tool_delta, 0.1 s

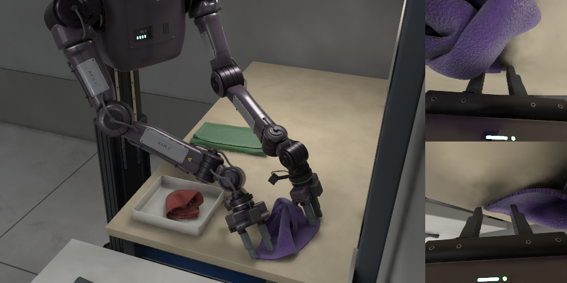R 132 919 993, 37 74 -56, 83 0 56, 46. L 305 919 1134, 36 91 -21, 49 0 87, 35. Base. Camera 1737, 0 50 86, 100 0 0

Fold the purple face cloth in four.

R502500501500500500460 L501500502500501500465 B500500500
